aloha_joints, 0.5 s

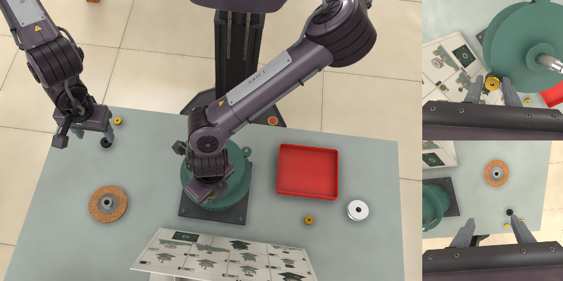R joints 109 56 -114 105 -79 8 -44, 470 -284 310, 0 0 -100, 2 -100 0, 65. L joints 104 -1 -131 72 -54 24 -140, 542 7 228, 0 0 -100, -81 59 0, 34. Torso joints 854. Base. Camera 842 75 1178, -42 -8 -90, -16 99 -2
[1.807, -0.022, -2.285, 1.257, -0.935, 0.426, -2.441, 0.31, 1.898, 0.977, -1.993, 1.825, -1.379, 0.139, -0.764, 0.59, 0.854, 0.000, 0.000, 0.000]

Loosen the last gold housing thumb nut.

[1.847, -0.052, -2.360, 1.273, -0.853, 0.475, -2.725, 0.12, 1.896, 0.976, -1.991, 1.825, -1.381, 0.136, -0.761, 0.59, 0.854, 0.000, 0.000, 0.000]
